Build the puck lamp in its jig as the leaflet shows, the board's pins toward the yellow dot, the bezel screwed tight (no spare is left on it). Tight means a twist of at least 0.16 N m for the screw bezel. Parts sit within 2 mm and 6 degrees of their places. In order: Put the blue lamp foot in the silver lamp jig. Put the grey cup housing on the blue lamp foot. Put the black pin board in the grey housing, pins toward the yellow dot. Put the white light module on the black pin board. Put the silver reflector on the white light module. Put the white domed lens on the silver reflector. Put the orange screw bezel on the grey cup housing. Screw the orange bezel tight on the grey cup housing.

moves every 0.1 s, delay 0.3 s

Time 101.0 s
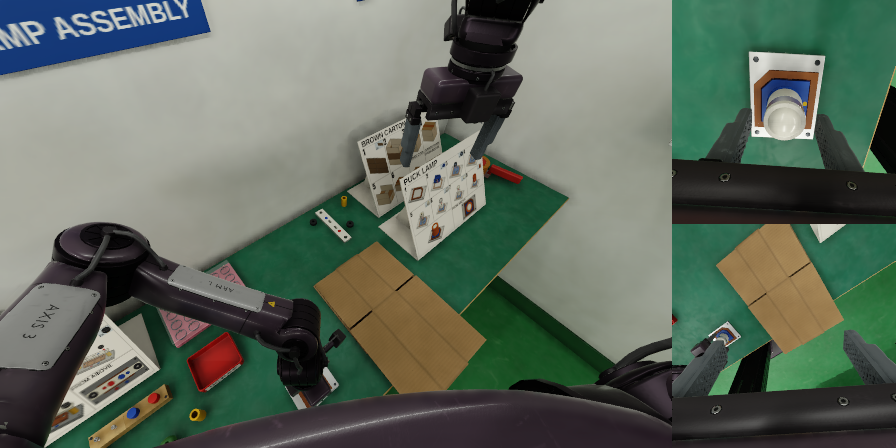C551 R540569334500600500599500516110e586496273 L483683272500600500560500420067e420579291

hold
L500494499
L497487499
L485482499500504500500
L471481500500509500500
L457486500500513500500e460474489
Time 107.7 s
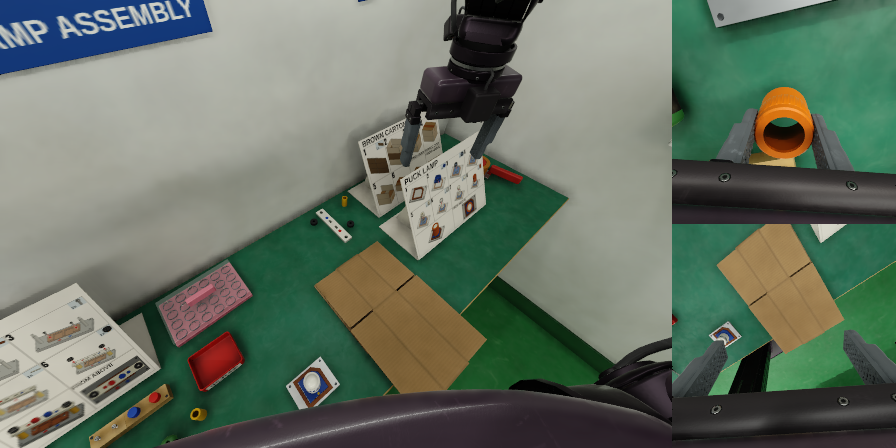C551 R540569335500600500599500516110e587496274 L376680226500600500408500460048e375542192

L505490503500496500500
L502496501
hold
L501499499
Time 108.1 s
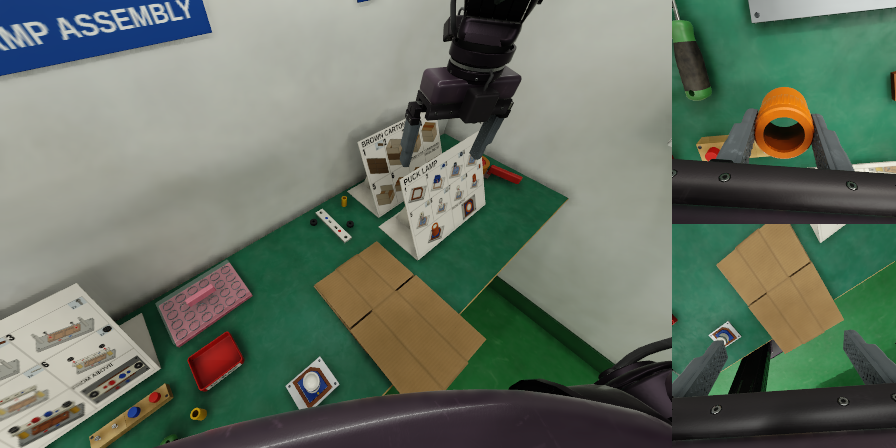C551 R540569335500600500599500516110e586496274 L379670228500600500412500452048e379538187

hold
L503499500500498500500
L505498502500494500500
L510498505500488500500
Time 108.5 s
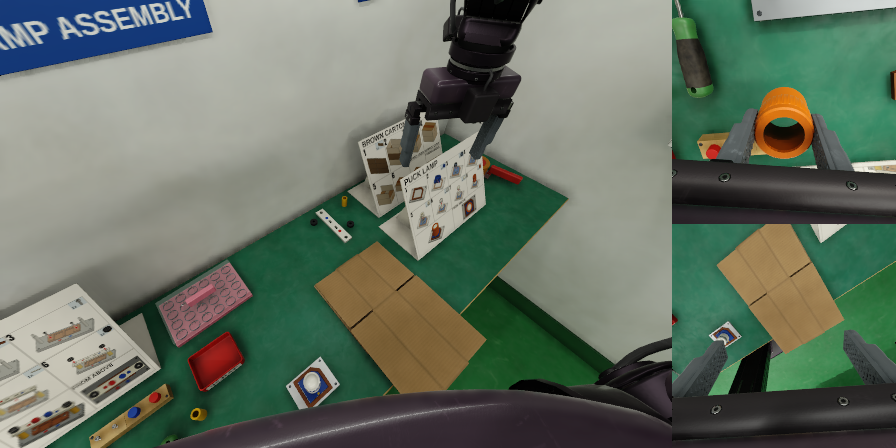C551 R540569335500600500599500516110e587496274 L380670228500600500412500452048e379538186

L515499508500480500500
L520499510500473500500
L522499511500469500500
L524499512501467500500e496512503
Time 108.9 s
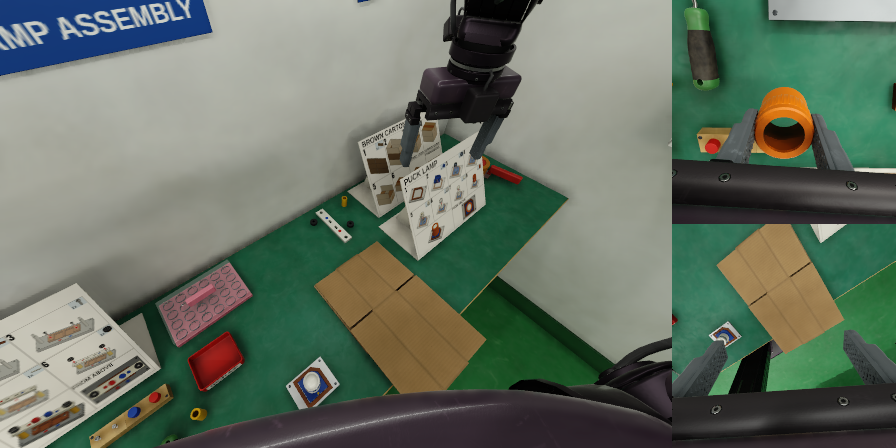C551 R540569335500600500599500516110e587496274 L383670230500600500423500436048e378539187

L524499512500466500500e495514504
L523499513500466500500
L523500513500466500500
L524500513500466500500
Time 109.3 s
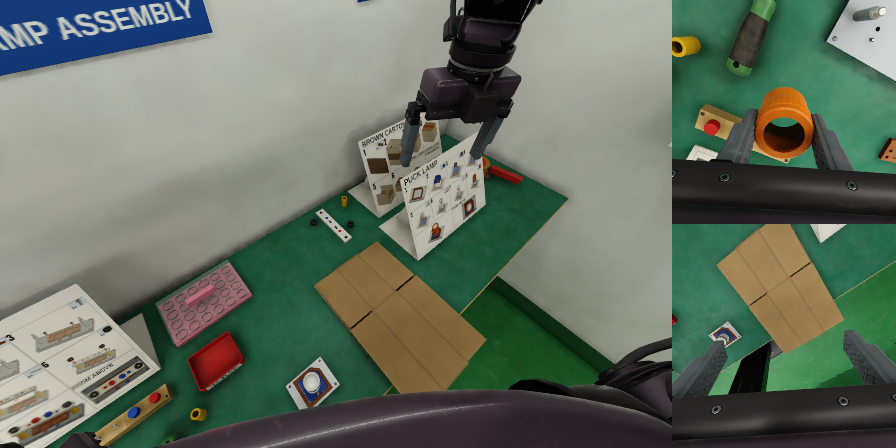C551 R540570335500600500599500516110e587496274 L393670236500600500462500407048e377543188

L524499513500466500500
L525498514500466500500
L528498517500466500500
L531497524500467500500
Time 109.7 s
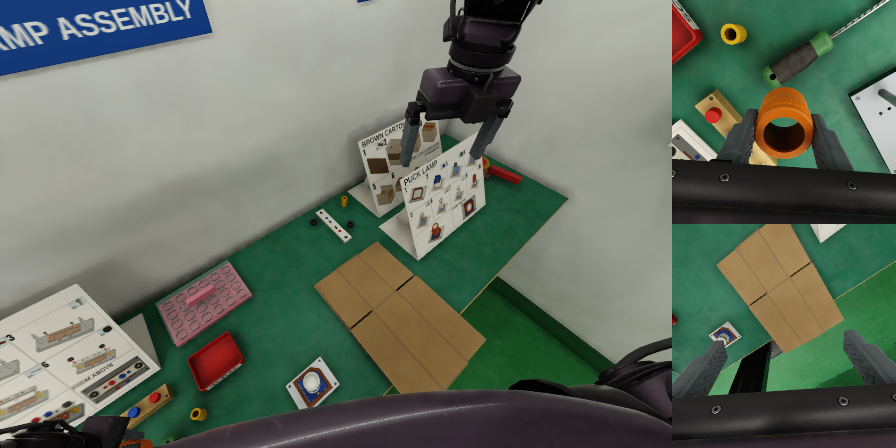C551 R540570335500600500599500516110e587496274 L403670242500600500513500401048e373549195

L535495531500469500500
L537494535500474500500
L537493539500480500500
L535492540500486500500e506516574
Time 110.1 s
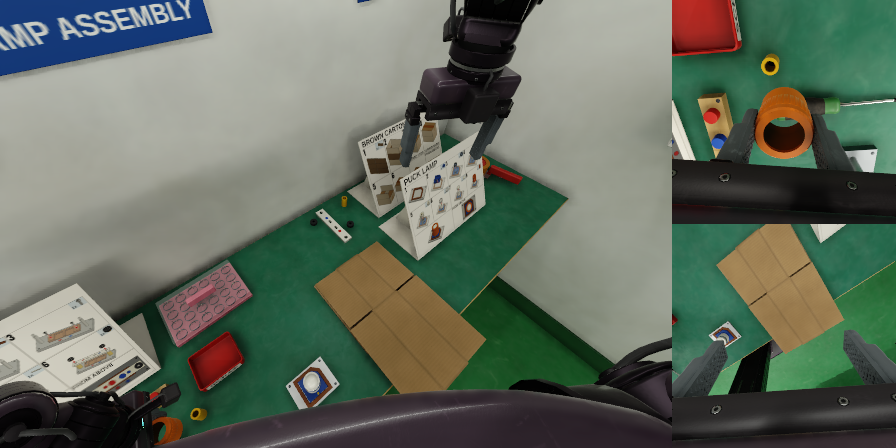C551 R540569335500600500599500516110e587496274 L416669253500600500558500419048e368557213

L534491540500492500500e513511571
L534490540500495500500
L537491538500496500500
L541493533500497500500
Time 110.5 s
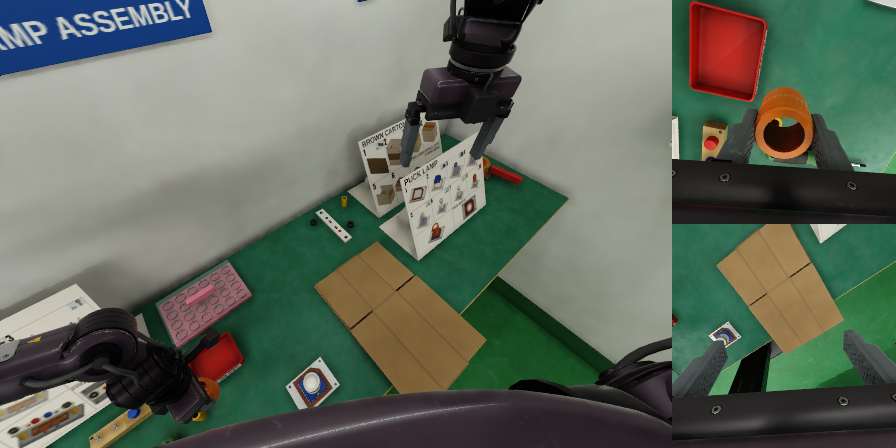C551 R540569335500600500599500516110e587496274 L431665270500600500574500433048e370565242

L546496525500497500500e535506555
L550499513500496500500e540501553
L552503499501496500500e545499549
L550507485501496500500e546502541
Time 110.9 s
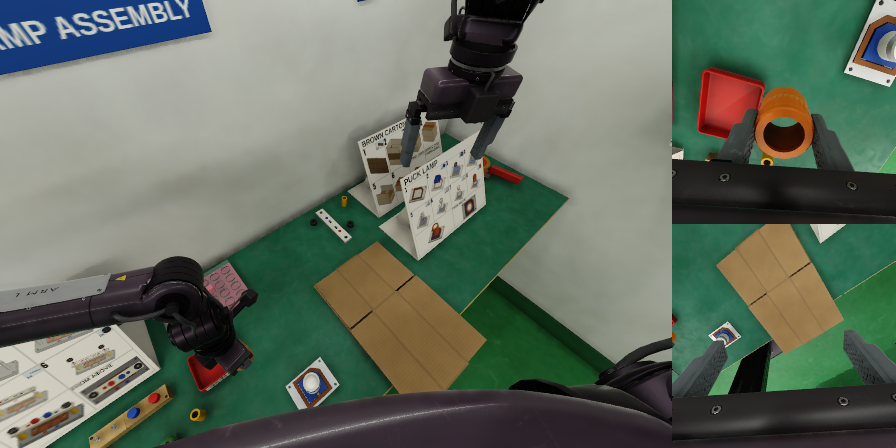C551 R540569334500600500599500516110e587496273 L452663285500600500578500438048e382569267

L546508476500495500500e545510531
L542509472500495499500
L538510473500496499500e542514518
L528511480500497500500e537505516
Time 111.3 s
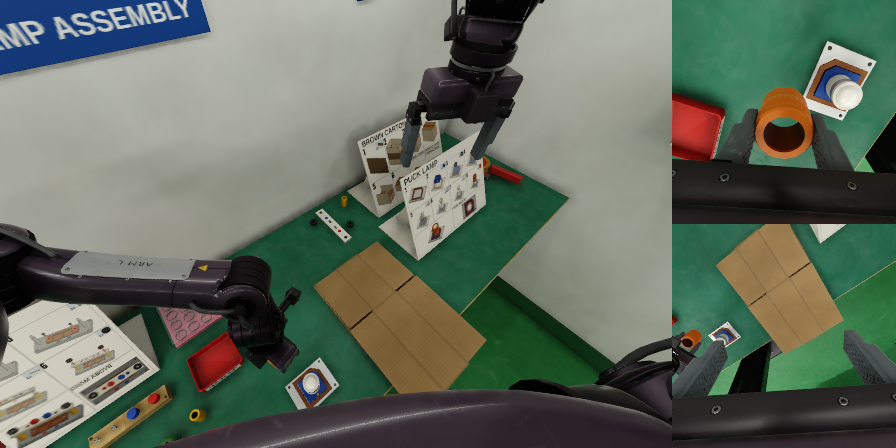C551 R540570334500600500599500516110e586496273 L473666278499600500583501444048e402571286

L514511490e521504507
L505509496e505506500
Le499503499
hold
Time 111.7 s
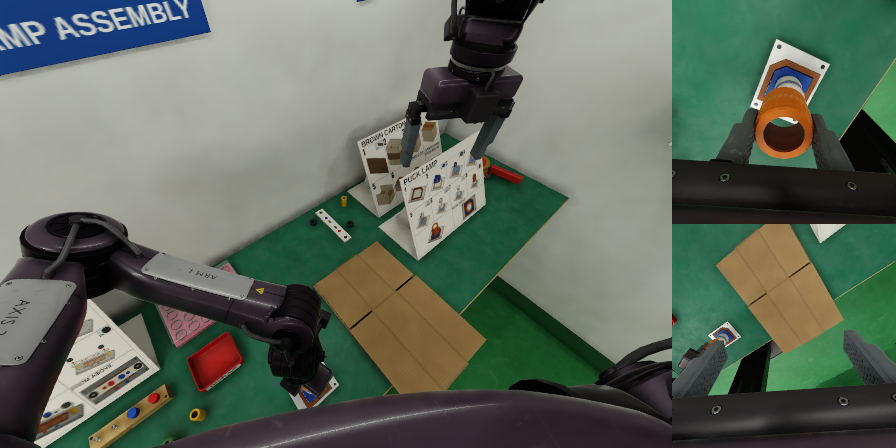C551 R540569334500600500599500516110e586496273 L482670272499600500585501447048e417575292

hold
hold
hold
hold
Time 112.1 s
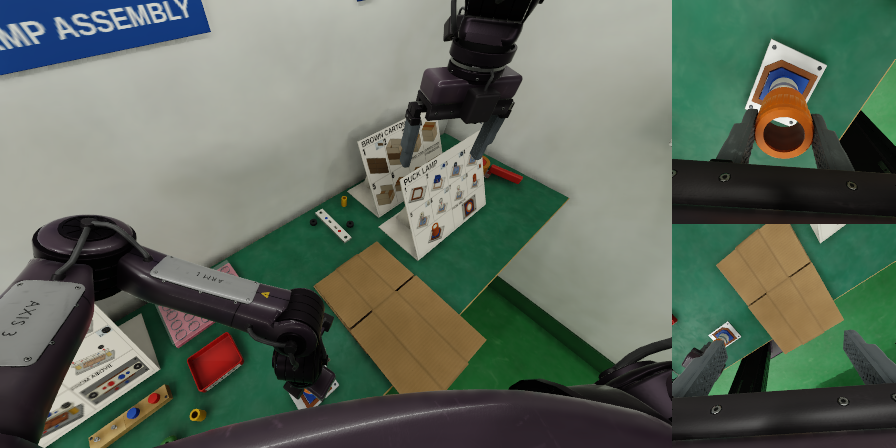C551 R540569334500600500599500516110e587496273 L483671272500600500585500447048e418576292

L499500499
L498500499
hold
hold
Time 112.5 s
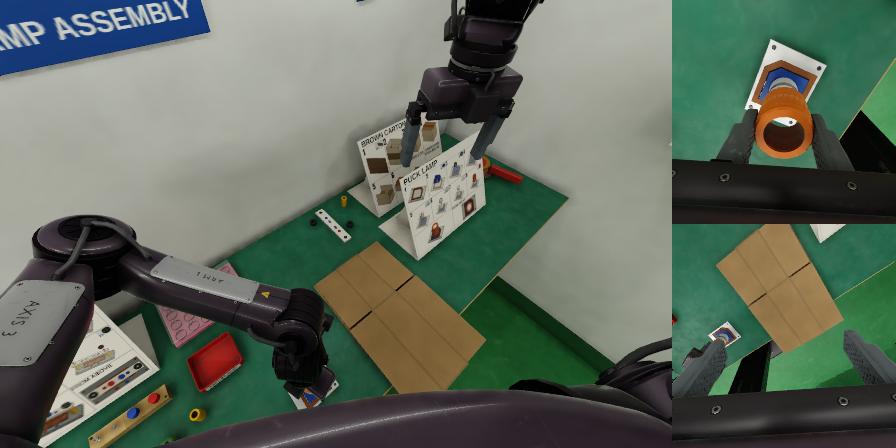C551 R540569334500600500599500516110e586496273 L483671272500600500584500446048e418576292

hold
L500500499500496500500
L500501499500492500500
L499503499500486500500
L499505499500480500500
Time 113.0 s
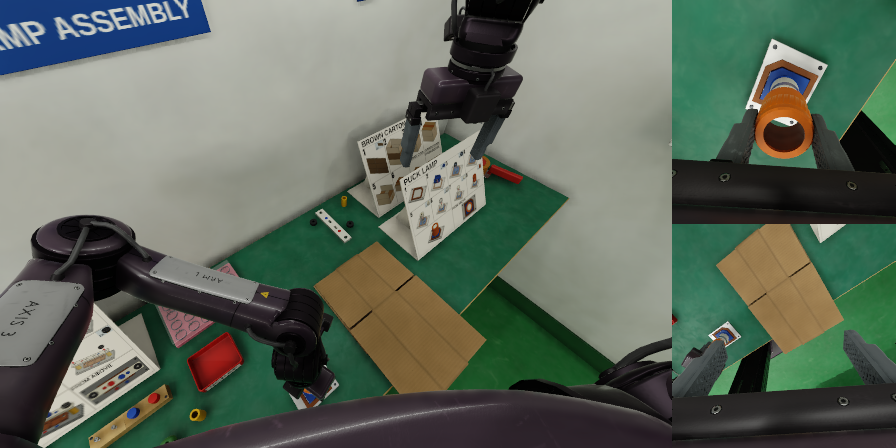C551 R540569334500600500599500516110e586496273 L483672272500600500585500447048e417576291

L499505499500480500500
L499505499501483499500
L499506498501490499500e498502498
L499506499e501501499
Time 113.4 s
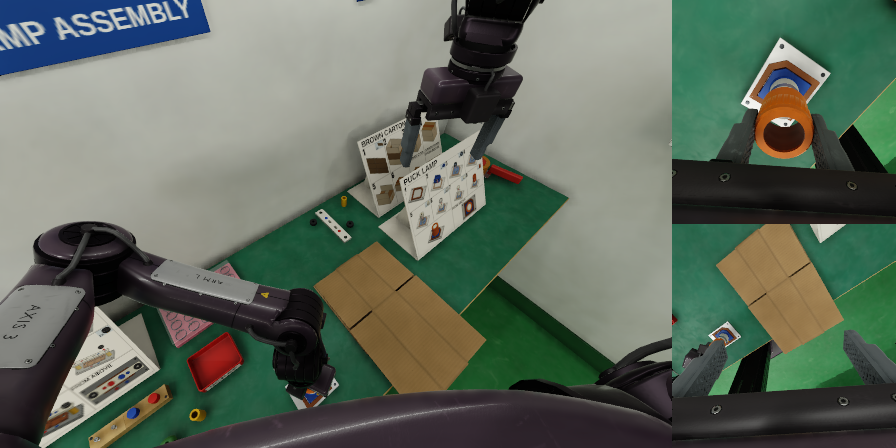C551 R540569334500600500599500516110e586496273 L483673272499600500595500469048e416579290

L500506499500499500500
L500506499500497500500
L500509499500494500500
L499513499500491500500
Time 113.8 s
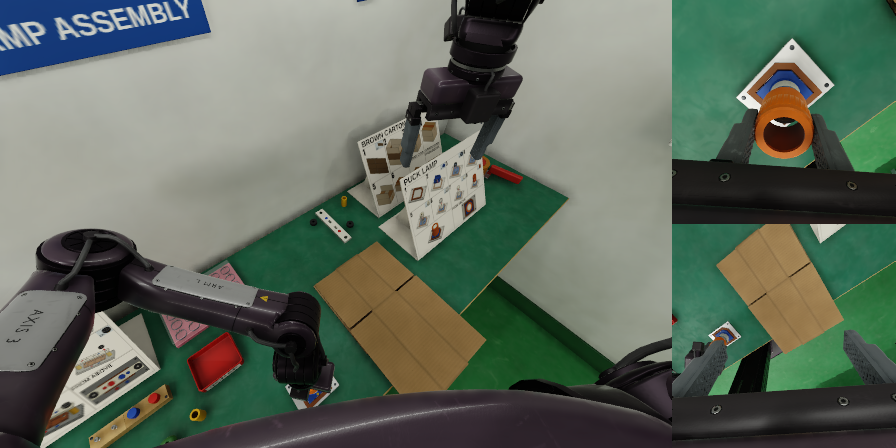C551 R540570334500600500599500516110e587496273 L482676272500600500598500481048e416581289

L499514499500490500500e496515491
L500514499500490500500e493521487
L500512498500491500500e493520487
L499509499501494500500e494514490
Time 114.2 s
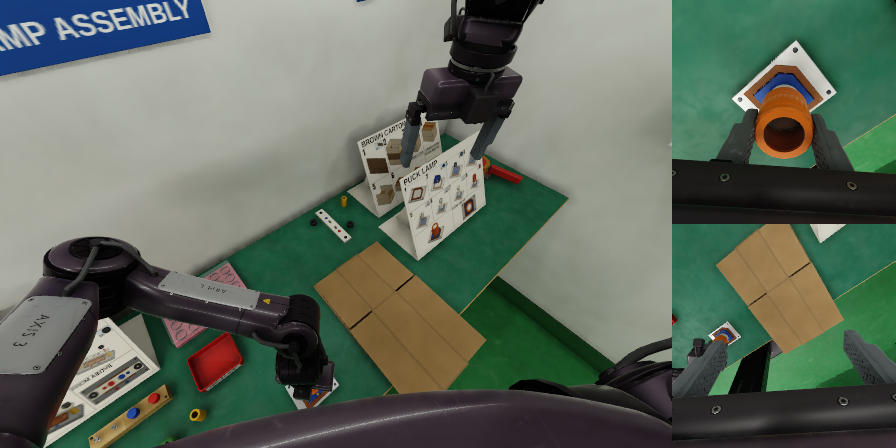C551 R540570334500600500599500516110e586496273 L482681272500600500600500491048e415586287

L499506499501497500500
L499504499
L499502499
L500502499
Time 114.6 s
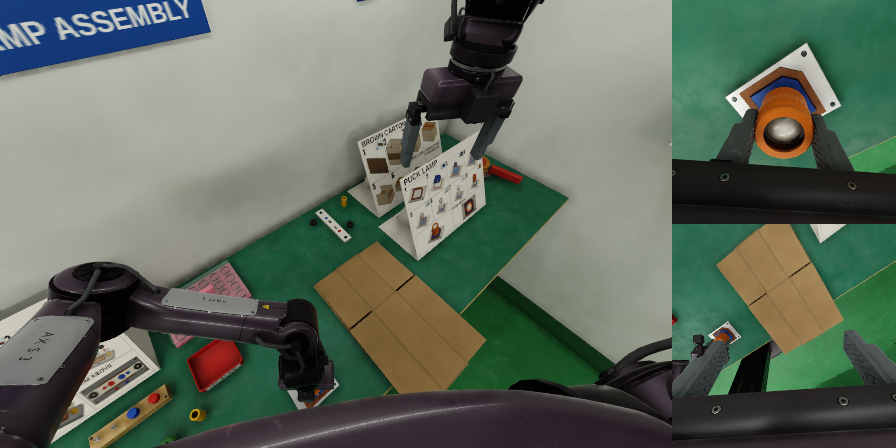C551 R540569334500600500599500516110e587496273 L483686272500600500600500503048e414592283

hold
hold
L500501499500514499500
L500501499500530499500
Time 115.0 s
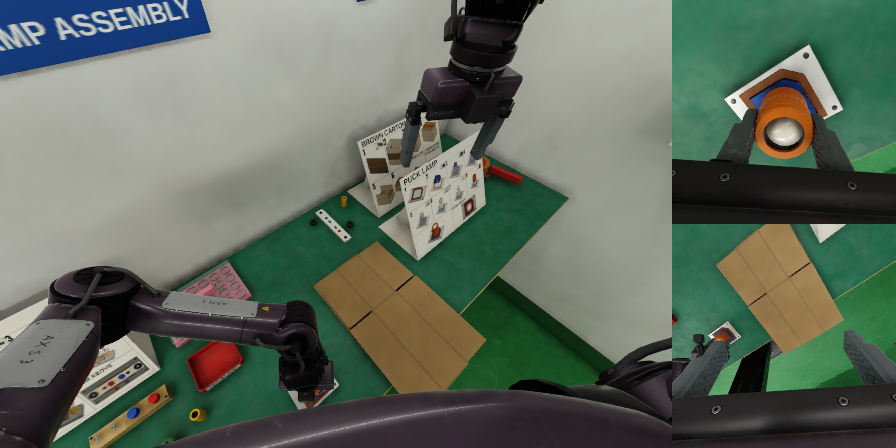C551 R540570334500600500599500516110e586496273 L483687272499600500600501503048e414592282

L500501499500543500500e507487511
L500501499500552500500
L500501499500556500500e510482513
L500501499500557500500
